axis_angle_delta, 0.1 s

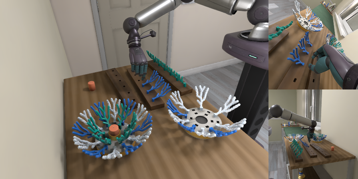R 556 -135 94, 5 1 -100, 5 100 1, 11, tips 15 28 124, 15 65 126, 7 43 74, -10 41 66, -21 39 59. Base. Camera 810 531 508, -25 -78 -57, -94 34 -6

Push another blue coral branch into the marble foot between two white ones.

position: 0.4 -1.0 -1.1; rotation: -0.29 -0.22 0.93 0.9; gripper: 1.1; thumb: 0.0 0.0 0.0; index: 0.0 0.0 0.0; middle: 0.0 0.0 0.0; ring: 0.0 0.0 0.0; little: 0.0 0.1 -0.1
base: 0.0 0.0 0.0
